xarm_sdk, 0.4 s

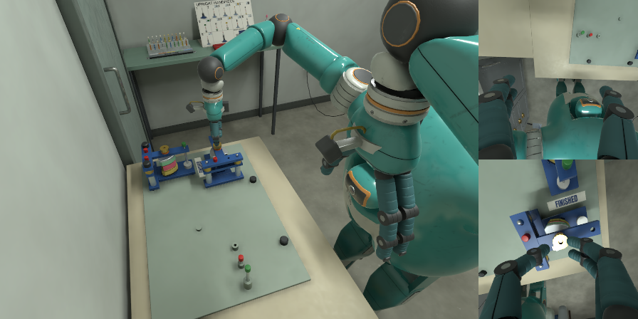R 430 -391 158, 1 0 -100, -22 -98 0, 27, tips 0 -22 144, 12 21 145, -12 23 146. L 342 146 406, 0 0 -100, 0 -100 0, 126, tips 0 75 145, 12 -74 147, -12 -74 147. Base. Camera 565 336 707, -21 -72 -66, -95 30 -2
right.set_servo_cartesian([430.1, -391.2, 157.7, -180.0, -0.4, -12.8])
right.set_gripper_position(180)
right.move_thumb(0.0, -21.7, 144.5)
right.move_index(11.5, 21.0, 145.5)
right.move_middle(-11.5, 23.4, 146.2)
left.set_servo_cartesian([342.2, 145.7, 406.2, 179.9, -0.1, 0.1])
left.set_gripper_position(850)
left.move_thumb(0.0, 75.1, 145.4)
left.move_index(11.5, -74.0, 146.6)
left.move_middle(-11.5, -74.0, 146.6)
base.move(0.0, 0.0, 0.0)

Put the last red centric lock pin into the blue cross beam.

right.set_servo_cartesian([437.3, -309.3, 163.4, -180.2, -0.2, 7.9])
right.set_gripper_position(230)
right.move_thumb(0.0, -25.8, 145.0)
right.move_index(11.5, 25.0, 146.0)
right.move_middle(-11.5, 25.5, 146.2)
left.set_servo_cartesian([342.3, 145.8, 405.9, 179.9, -0.1, 0.1])
